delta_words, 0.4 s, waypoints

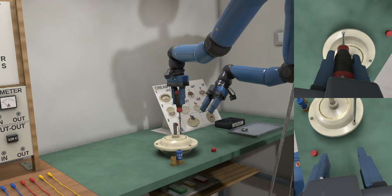R 268 272 1462, -59 74 -32, -47 0 88, 50. L 135 223 1439, 1 100 0, 70 0 -71, 30. Base. Camera 438, -1 14 99, 100 6 0

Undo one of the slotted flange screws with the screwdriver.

R right 0 tipaway 0 L left 1 down 2 ccw 1 close 30 B500500500
